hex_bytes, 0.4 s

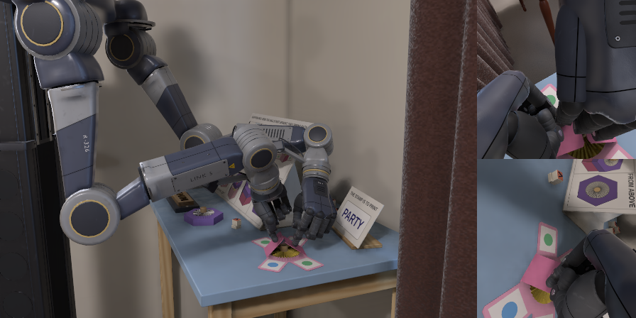R 74 326 846, 33 94 -6, -6 8 99, 0, tips 21 44 80, 17 48 125, 6 43 74, -10 40 66, -22 39 60. L 120 336 854, -36 93 2, -19 -9 98, 0, tips 21 -44 81, 17 -52 126, 6 -44 75, -10 -40 66, -22 -39 60. Base. Camera 369, 0 18 98, 100 2 0

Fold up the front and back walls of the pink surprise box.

7D6811851800800800FFF8008008008008008008008008008008008008008008007C27FD77F800800800FFF80080080081083F7EC800800800800800800800800800800800800
